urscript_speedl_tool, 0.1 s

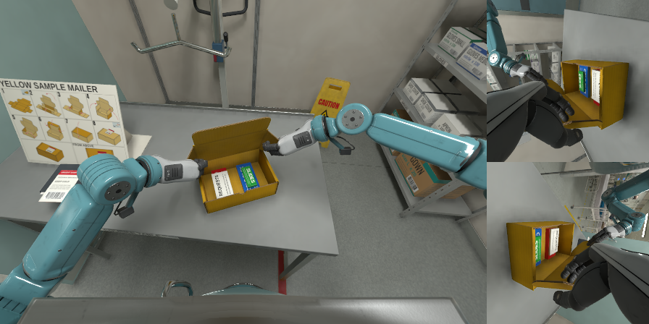R 98 426 405, -34 65 68, -85 10 -52, 25, tips 15 26 124, 21 66 125, 4 68 125. L -153 427 322, -12 65 75, -99 -11 -7, 27, tips 16 -26 125, 21 -68 125, 4 -67 125. Base. Head 0 52. Camera 1452, 0 79 61, 100 0 0

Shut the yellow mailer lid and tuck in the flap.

speedl(in_tool([0.010, 0.002, -0.001, 0.00, 0.00, 0.00]), a=5) # right
rq_move(208) # right
set_thumb([0.001, 0.013, 0.000]) # right
set_index([0.000, -0.020, 0.000]) # right
set_middle([0.000, -0.016, 0.000]) # right
speedl(in_tool([0.000, 0.000, 0.000, 0.00, 0.00, 0.00]), a=5) # left
rq_move(206) # left
set_thumb([0.000, -0.016, 0.000]) # left
set_index([0.000, 0.013, 0.000]) # left
set_middle([0.000, 0.016, 0.000]) # left
set_base([0.000, 0.000, 0.00])
set_head([0.00, 0.00])
